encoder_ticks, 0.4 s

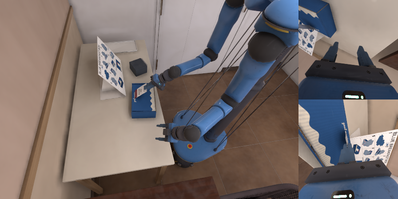R joints -39 -2 99 -30 -55 129, 521 23 155, 77 9 -64, 63 8 77, 0. L joints 45 -13 112 42 -83 -37, 418 341 152, 64 -30 -71, 2 92 -38, 60. Torso joints 776. Base. Camera 463 743 1002, 3 -59 -80, -100 -8 3
1605,2029,3169,1708,1424,3521,0,2555,1901,3322,2526,1107,1630,60,776,0,0,2048

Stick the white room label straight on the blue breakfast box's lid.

1585,1999,3140,1653,1479,3598,0,2555,1902,3321,2526,1107,1630,60,776,0,0,2048
